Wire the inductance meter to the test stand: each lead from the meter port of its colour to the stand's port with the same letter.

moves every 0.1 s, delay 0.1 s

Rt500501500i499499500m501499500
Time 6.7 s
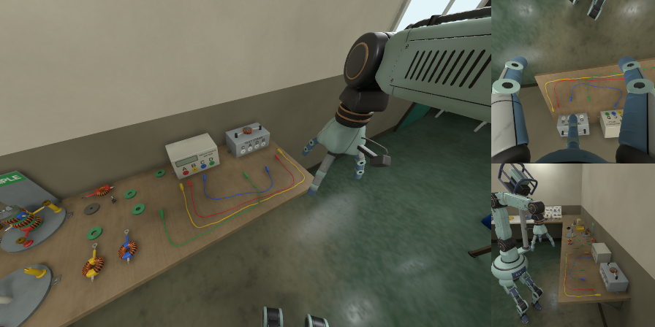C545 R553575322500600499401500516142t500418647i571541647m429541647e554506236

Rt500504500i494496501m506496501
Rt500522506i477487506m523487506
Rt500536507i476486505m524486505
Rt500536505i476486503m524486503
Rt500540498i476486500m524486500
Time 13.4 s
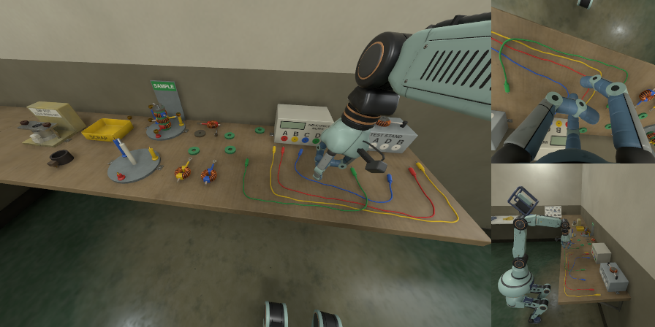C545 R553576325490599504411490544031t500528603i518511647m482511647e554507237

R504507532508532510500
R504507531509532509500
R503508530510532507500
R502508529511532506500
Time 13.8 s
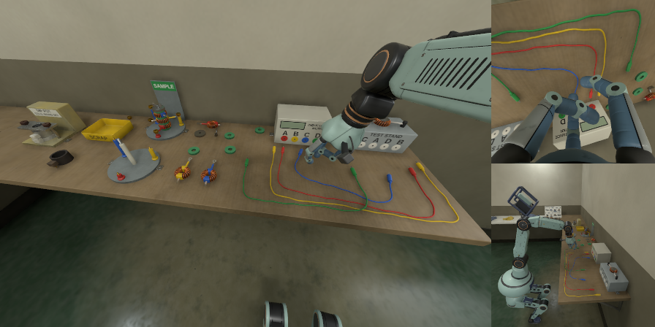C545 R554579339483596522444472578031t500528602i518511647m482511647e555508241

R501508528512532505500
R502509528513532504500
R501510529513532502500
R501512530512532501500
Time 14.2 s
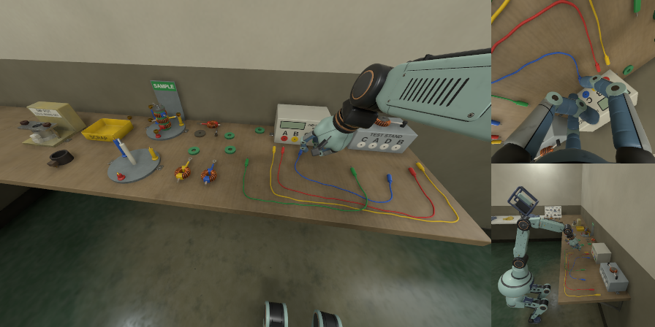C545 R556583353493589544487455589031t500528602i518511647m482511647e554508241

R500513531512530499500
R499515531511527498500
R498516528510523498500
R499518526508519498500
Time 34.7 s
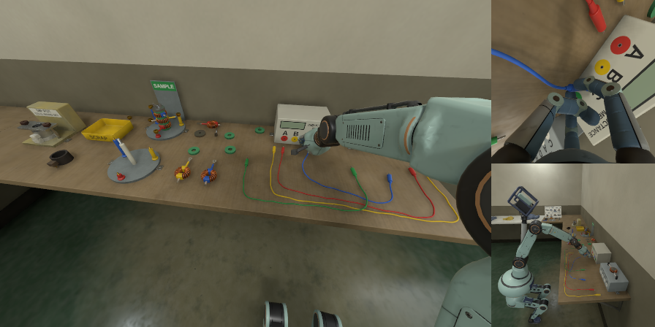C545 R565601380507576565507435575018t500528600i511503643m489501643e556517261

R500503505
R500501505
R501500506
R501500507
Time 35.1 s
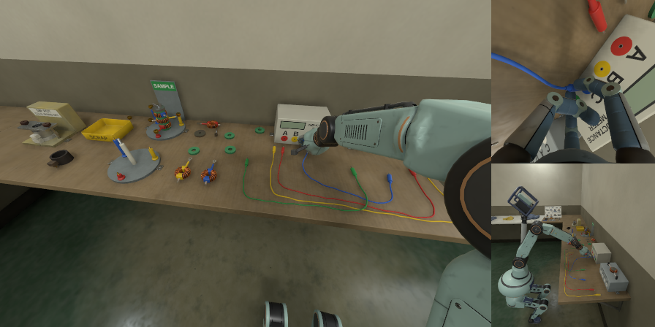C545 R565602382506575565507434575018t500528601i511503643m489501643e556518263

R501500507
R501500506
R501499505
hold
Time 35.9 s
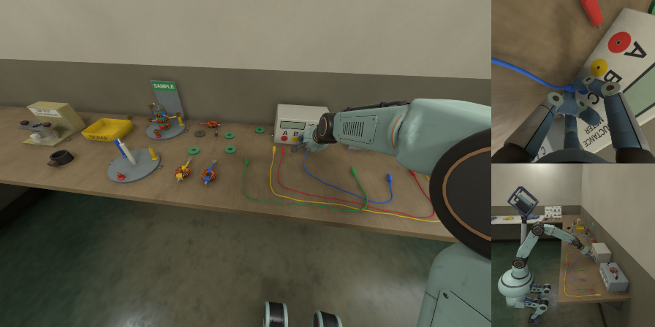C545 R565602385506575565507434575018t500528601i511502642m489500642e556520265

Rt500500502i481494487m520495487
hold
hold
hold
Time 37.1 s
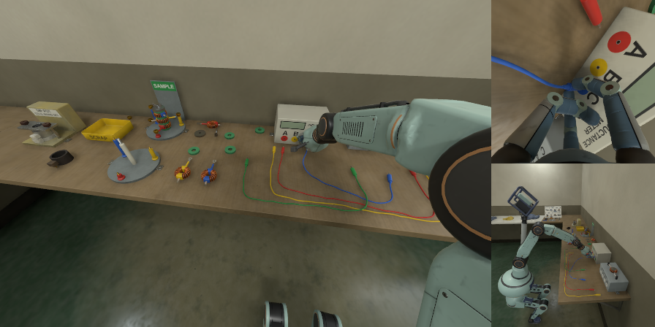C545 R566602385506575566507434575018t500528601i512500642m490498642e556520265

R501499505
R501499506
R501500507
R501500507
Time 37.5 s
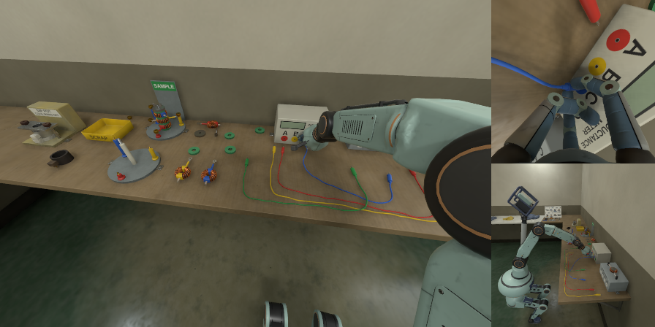C545 R566602387506575565507434575019t500528601i512497640m490495640e556521267

R501500507
R501499508
R502500509
R502500508
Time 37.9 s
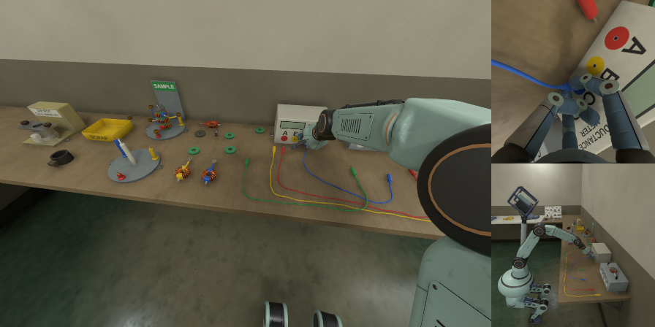C545 R566602389506576565507435575020t500528601i512495639m490493639e556522268

R501500504
R500500501
R500501499
R500501497
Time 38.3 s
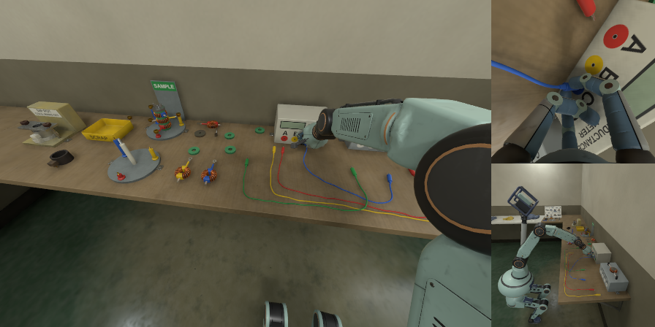C545 R566602389506576565507434575020t500528601i512495639m490493639e556522268

R500500497
R500500498
hold
hold
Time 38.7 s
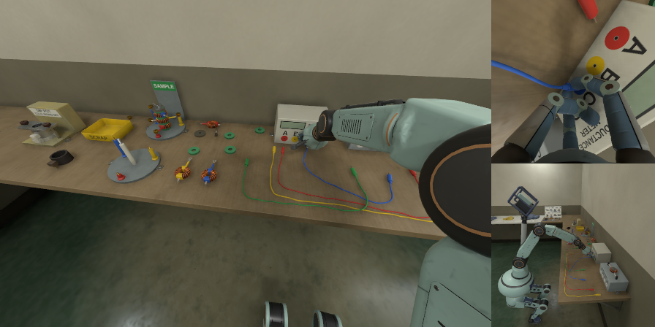C545 R566602388506575565507434575018t500528601i512498641m490496640e556521267

Rt500500501i497502498m501502500
Ri509505498m491505499
hold
Rt500500501i509504498m491505499
Ri508508504m491509504
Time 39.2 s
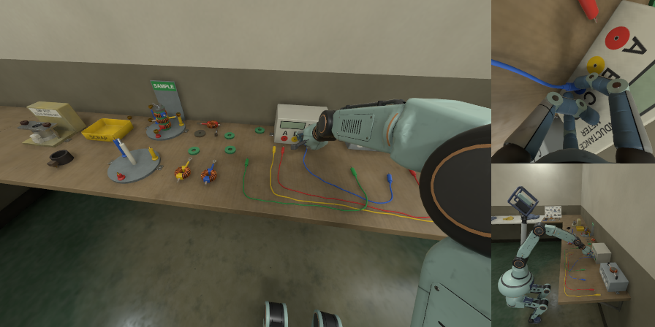C545 R566602388506575565507434575028t500528602i520502639m482500639e556521267

Ri500506505m497508506
Rt500500499i495504504m502506505
Rt500500498i495502503m503504503
Ri498502503m503502502
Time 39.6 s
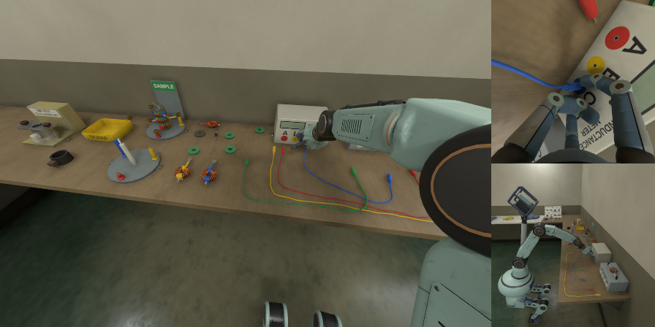C545 R566602388506575566507434575031t500528601i519509644m480509645e556521267

Ri500502503
Rt500500501
Ri499500501
R500498499t500500502
R498490497
R495480493
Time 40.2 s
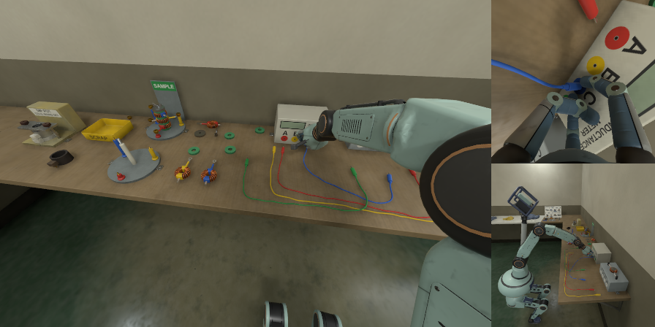C545 R566601387506575565507434575031t500528602i518510647m482510646e556521266

R484475488
R471475485499501500500
R459484486499502500500
R452494488499503500500
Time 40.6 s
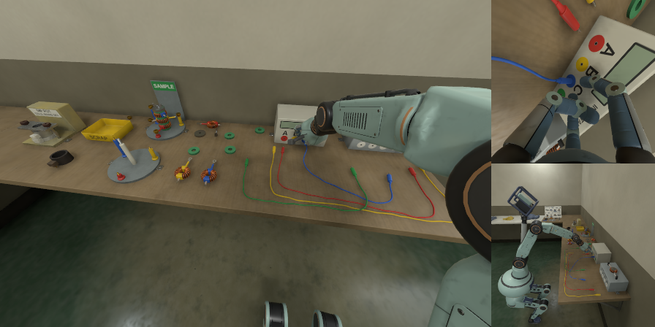C545 R557591382507576565508434575031t500528603i518510647m482510646e553516259

R452503492499503501500
R456509495499503501500
R464514497
R472517498499501500500
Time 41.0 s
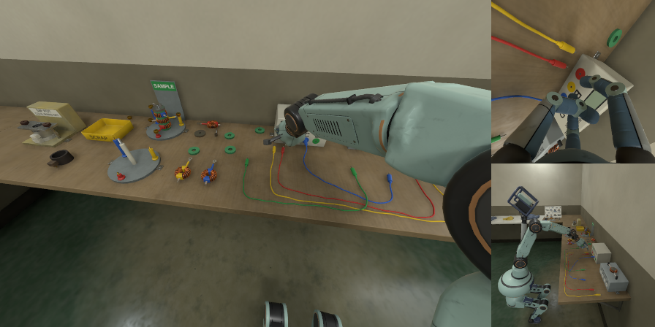C545 R538593379510576564511435575031t500528603i518510647m482510646e548516260

R485516499
R493514500
R497508500
hold
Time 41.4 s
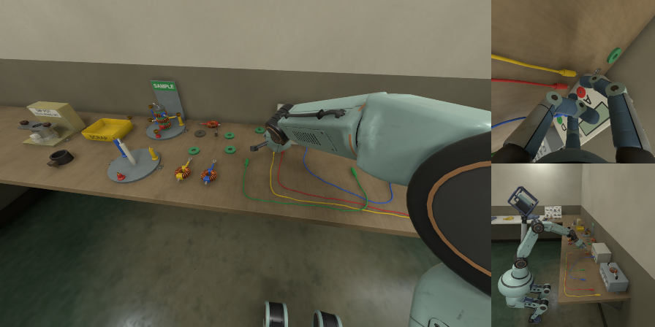C545 R532599379510577563512436576031t500528603i518510647m482510646e546518262

hold
hold
R501507502500501501500
R502514504500502501500
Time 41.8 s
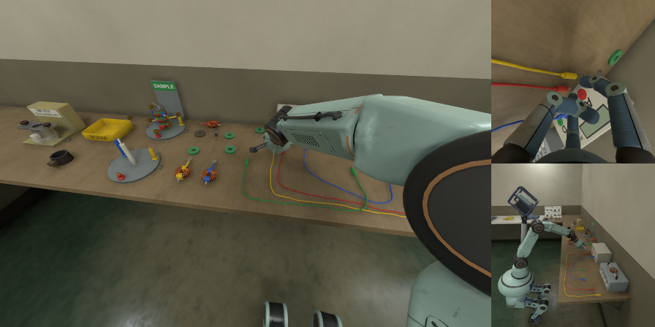C545 R532600379510577563513436576031t500528603i518510647m482510646e546518263

R501517504500501501500
R500515502500501501500
R500513500
R500510500
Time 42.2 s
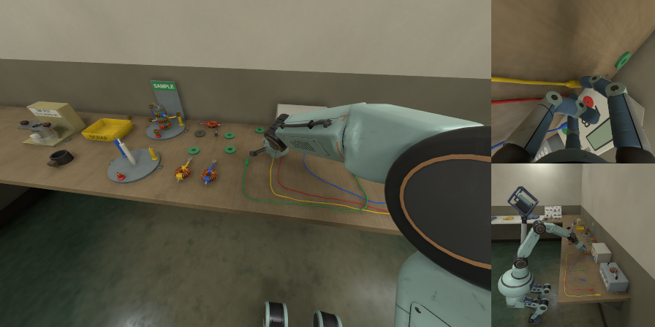C545 R532607380510577563515436575031t500528603i518510647m482510646e545520266

hold
hold
hold
Ri490494497m510495497
Ri487493493m513493493
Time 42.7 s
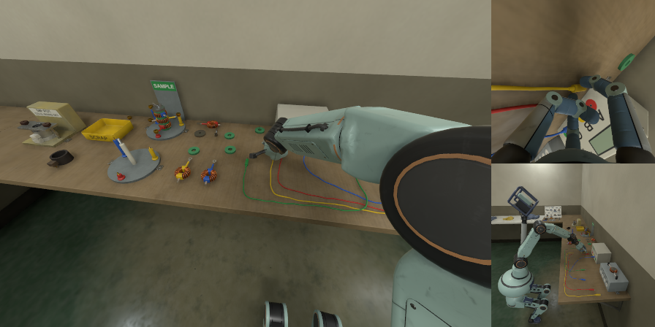C545 R532608380510577563515436575031t500528603i518510647m482510646e545521266

Ri487493493m513493493
Ri487493492m513493492
Ri486495492m514495492
Ri486497492m514497492
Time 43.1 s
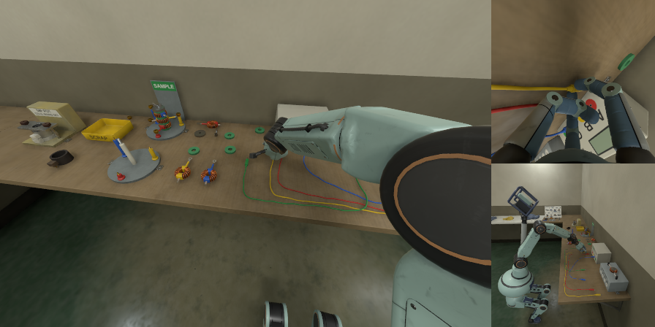C545 R532608381510577563515436575019t500528603i511503643m489504643e545521266

R500501499
Rt500500497
Rt500499497
hold
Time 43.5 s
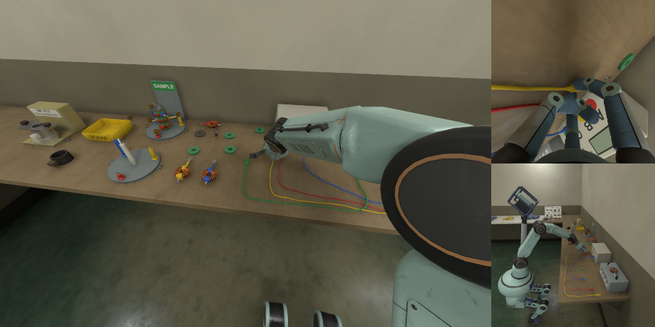C545 R532608380510577563515436575018t500528600i511503643m489504643e545521266

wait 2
Ri506504499m494504499
Rt500501501
hold
Rt500501502i507504500m492505501
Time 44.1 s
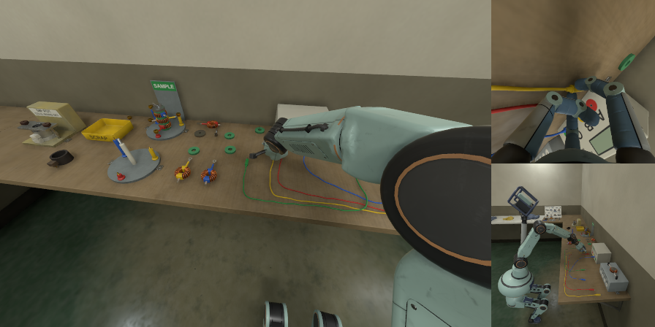C545 R532608380510577563515436575024t500528600i515506642m485506641e545521266

Ri505504503m496504503
Rt500499498i502503503m499502503
Ri498501502m503500502
Ri498501502m502500502
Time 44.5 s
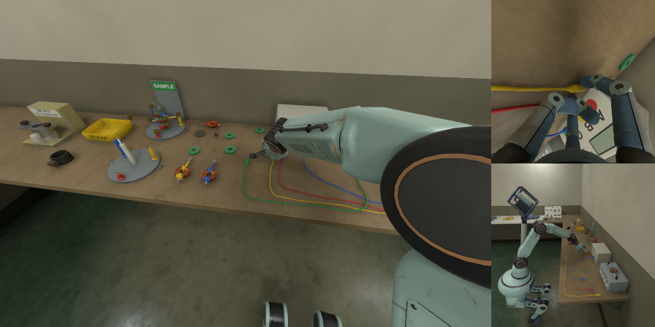C545 R532608380510577563515436575033t500528600i520510644m480510644e545521266

Ri499500502m501500502
hold
Rt500500501
Rt500501501
Rt500501502
R500499498500500499500t500501502
R500499496t500500502
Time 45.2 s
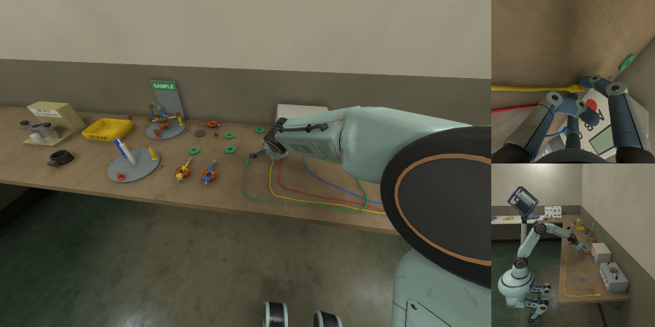C545 R532608380511577563515436575031t500528601i518510646m482510647e545521266

R500500497500499499500
R500502499
hold
hold
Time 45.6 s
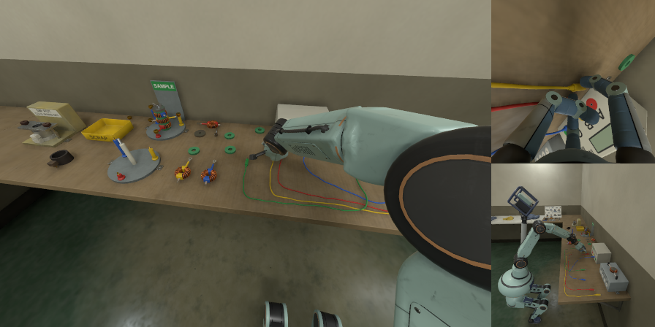C545 R532608379511577563513436576031t500528602i518510646m482510647e545520266

hold
R500501500
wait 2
Ri494497501
Ri487493493
Ri487493493m502499500
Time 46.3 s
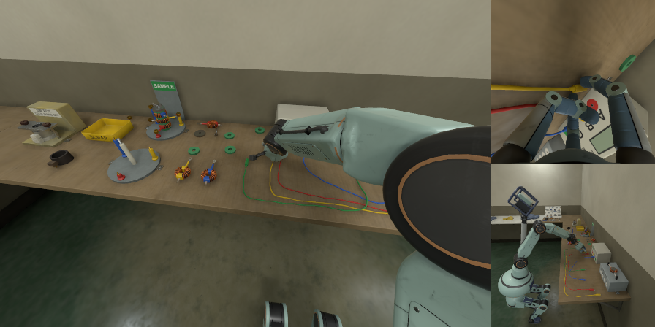C545 R532609379511577563513436575030t500528602i516510647m482510647e545520266

Ri504502500m511494496
Ri494496500m500501500
Ri488493492m510494497
Ri486492490m513492492
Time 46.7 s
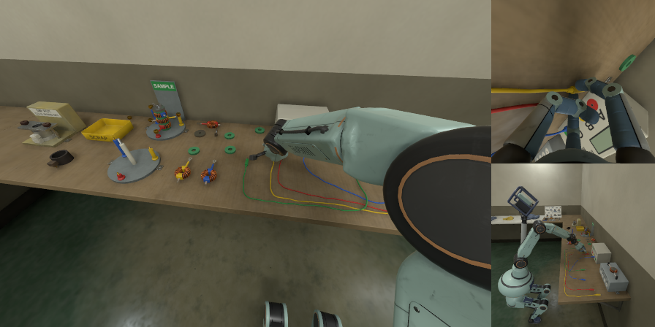C545 R532608379511577563513436575023t500528602i510506644m485509646e545520266

Ri491494492m514492492
Rt500500498i493499495m514494492
Rt500500497i492501496m513496494
Rm512496494
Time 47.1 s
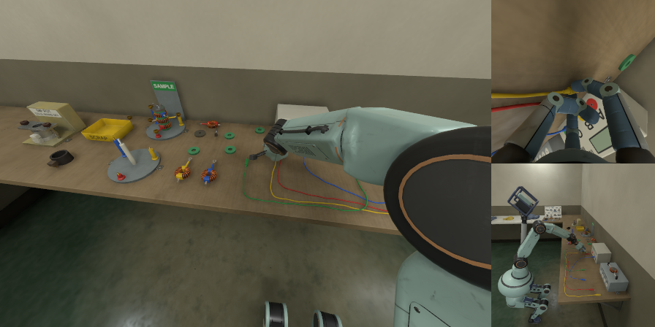C545 R532608379511577563513436575019t500528601i508501641m486506645e545520266

hold
Rt500500501i506504500m494503500
Ri506503499m494504499
Rt500500502i506503499
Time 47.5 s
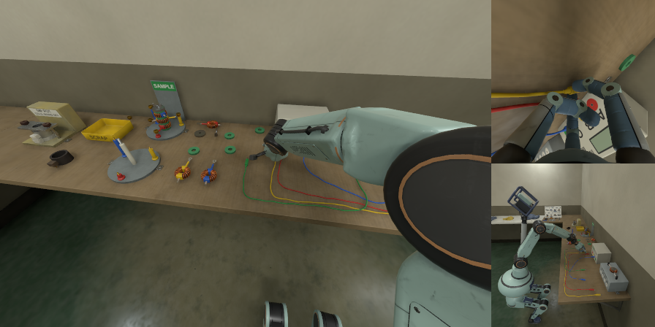C545 R532609379511577563513436576023t500528600i511504640m483508644e545520266

Rt500500502i507504500m494503500
Rt500500501i507506504m499501502
Rt500500498i503504504m501500502
Rm503500502
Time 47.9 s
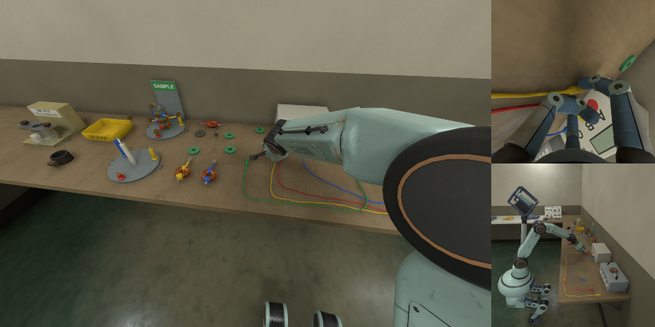C545 R532609379511577563513436576032t500528602i519509643m479511645e545520266

Ri500501503
hold
Ri500501502
hold
Rt500500501
Rt500500502
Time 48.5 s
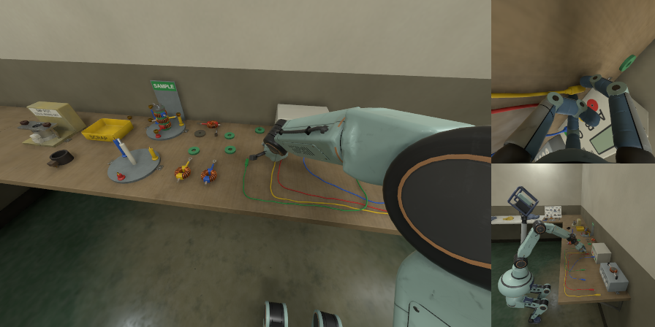C545 R532609379511577563513436576031t500528601i519510646m482511646e545520266

Rt500500502
R501498497500496498500t500500502
R502497495500492497500
R502499496500493498500
R501502499
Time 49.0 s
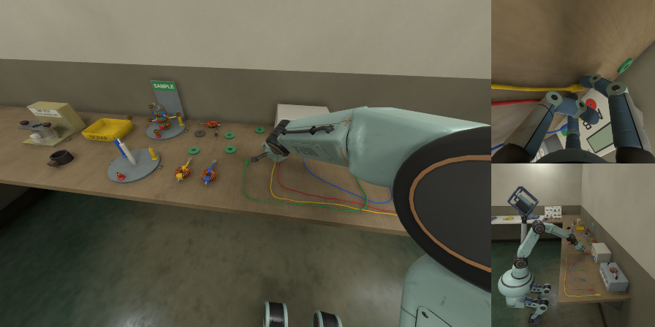C545 R532608378508576564505436576031t500528602i519510646m482511646e546519264

R500502500
hold
hold
Ri492496499m509495498
Ri487493493m513492493
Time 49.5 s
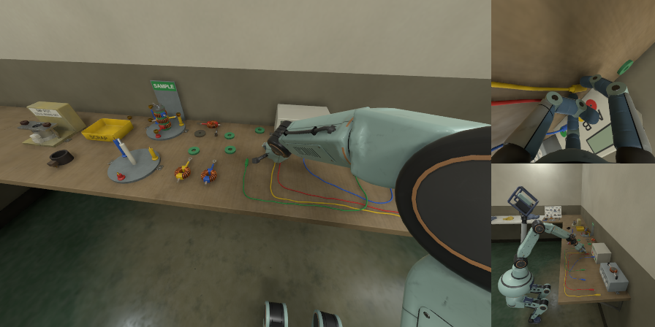C545 R532608378508576564505436576029t500528603i517510646m483510646e546519264

Ri487493493m513493493
Ri487493492m513493492
Ri487494492m514495492
Ri486496492m514497492
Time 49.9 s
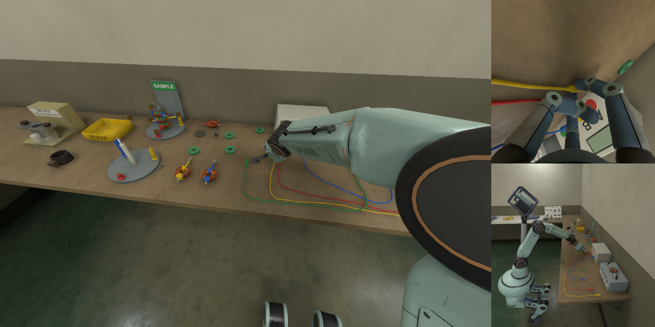C545 R532608378508576564505436576019t500528603i512504643m489503642e546519264

Rt500500498
hold
Rt500500498
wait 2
R502491498
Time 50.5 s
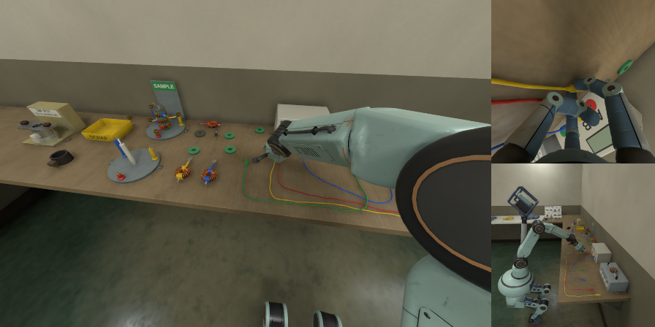C545 R532608378508576564505436576019t500528600i512504642m489503642e546519264

R505481496
R514474494500501501500
R523473493500503501500
R531480495500503501500
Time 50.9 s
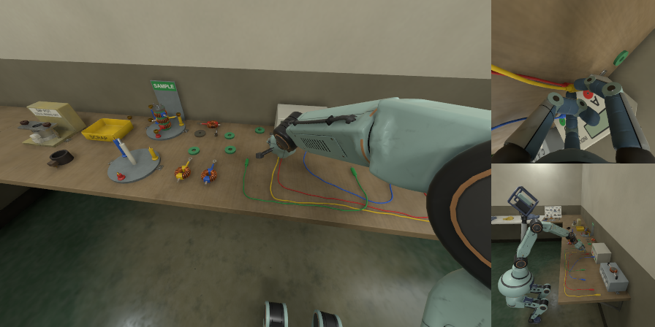C545 R538599375508577564507436576018t500528600i512504642m489502642e549515258

R535489498500503502500
R533498504
R525504508500502500500
R516507511
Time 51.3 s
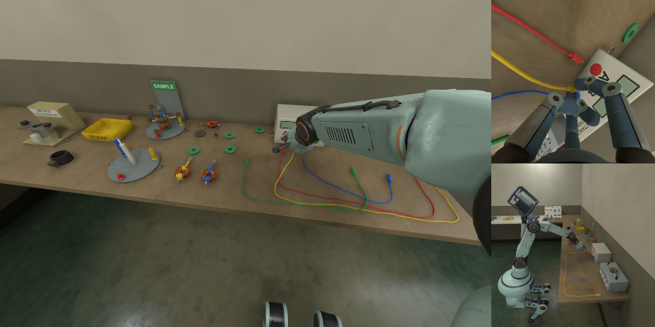C545 R551597376509577563511436576018t500528600i512504642m489502642e552515257

R508506510
R503504506
hold
hold
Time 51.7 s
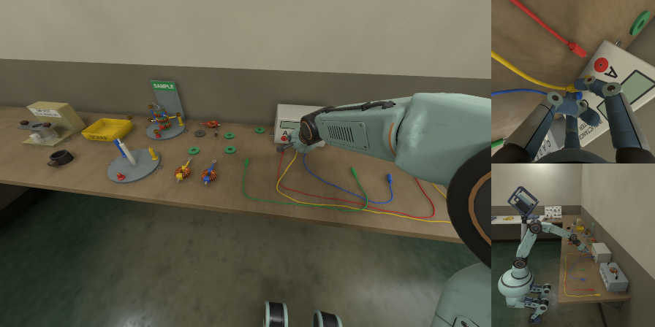C545 R553599379509577563511436576018t500528600i512504642m489502642e552516260

R500499500
R500500501t500500501
R500503502500499500500t500499500
R501507504
R501508505500499500500t500500501
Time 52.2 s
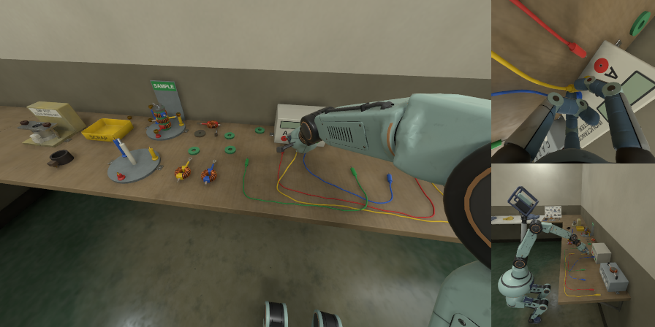C545 R554600380509577563510436576018t500527600i512504642m489502642e552517261

R501507505500499500500t500501501
R501505505500499500500
R501503505
R501501506
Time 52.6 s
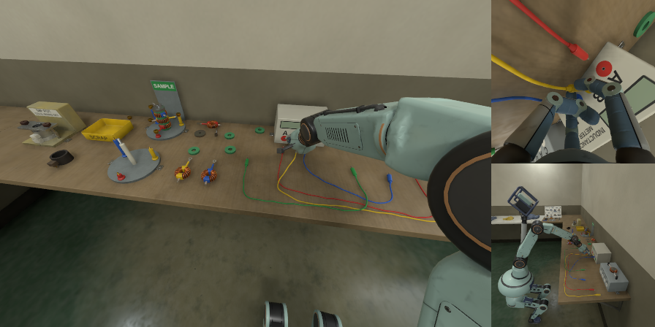C545 R554602382508577563509436576019t500528601i512504642m489502642e552519263

R501500506
R501500507
R501500507
R501500506
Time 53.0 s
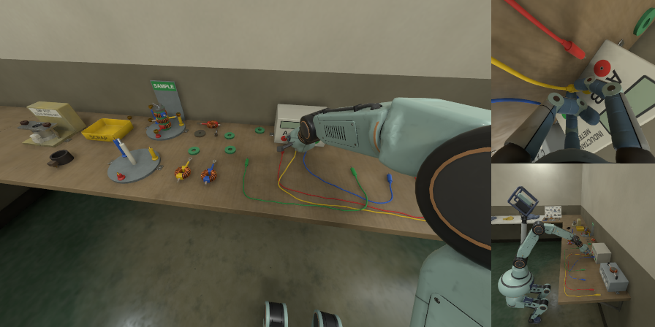C545 R554602385508577563509436576019t500528601i512504642m489502642e553520266

R500499505
R500499503
R500500502
hold
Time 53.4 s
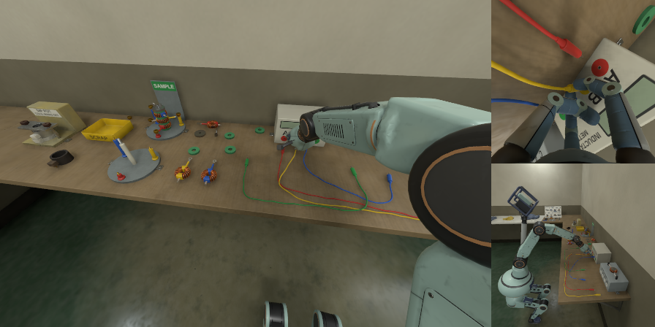C545 R554602386508577563509436576018t500528601i512502642m489501641e552521267

hold
Rt500500501i486497497m513498497
Ri481494487m519494487
hold
